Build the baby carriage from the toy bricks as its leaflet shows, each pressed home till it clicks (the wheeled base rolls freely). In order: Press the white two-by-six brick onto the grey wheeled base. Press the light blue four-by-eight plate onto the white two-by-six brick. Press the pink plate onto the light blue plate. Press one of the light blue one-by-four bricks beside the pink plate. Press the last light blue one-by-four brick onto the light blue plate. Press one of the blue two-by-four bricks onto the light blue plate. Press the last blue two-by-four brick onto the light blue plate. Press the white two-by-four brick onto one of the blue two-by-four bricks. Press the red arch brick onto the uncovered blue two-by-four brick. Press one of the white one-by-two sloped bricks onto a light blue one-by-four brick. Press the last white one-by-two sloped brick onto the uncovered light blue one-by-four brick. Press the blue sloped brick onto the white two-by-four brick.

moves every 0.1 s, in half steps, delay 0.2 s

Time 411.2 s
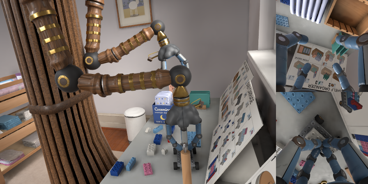C517 R530614428500600500484500401010t500484678i516499678m500514677r482499679e421536446 L547567537530595492435526572100t500560679i560500679m500440679r440500679e421534549

Ri494504497m500507502r501503498
Rt500501500m499509503r499504498
Rm499511504r500503498
Rt500498501m499511505r501501499
Rt500496501r501498500
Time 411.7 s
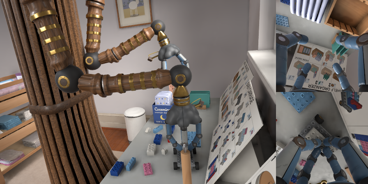C517 R530614428500600500484500401013t500484678i518500679m500517678r482502678e421536447 L547567537530595492435526572100t500560679i560500679m500440679r440500679e421534549

hold
hold
hold
R495516504
R495524502
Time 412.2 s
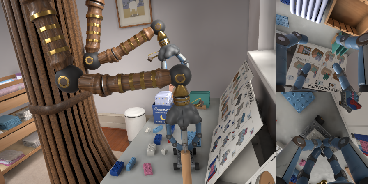C517 R531614428500600499484500401015t500485677i517500679m500519679r483501678e421536447 L547567537530595492435526572100t500560679i560500679m500440679r440500679e421534549

R495530502t500497502m501498500r500499501
R495532502t500494504r499499502
R497532503t500492505m501501502
R496532502t500490507m501502503r498501503
Rt500488507m501504503r498502503
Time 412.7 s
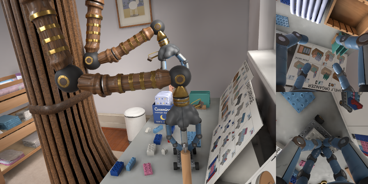C517 R530615428500600499484499401010t500485677i517500679m500515677r484499677e422536446 L547567537530595492435527572100t500560679i560500679m500440679r440500679e421534549

Rt500486507m501507504r496503503
hold
hold
hold
R495520504
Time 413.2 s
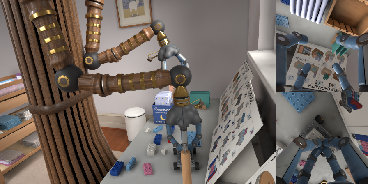C517 R530614428500600500484500401009t500486678i517500679m500515678r485499678e422536446 L547567537530595492435527572100t500560679i560500679m500440679r440500679e421534549

R497508503
R495506498t500496500m500503500r497500500
R493506490t500497498m500506501r498499499
R492508477t500499496m501509501r498498498
R490506467t500501497m501511503r500498498 L496502500
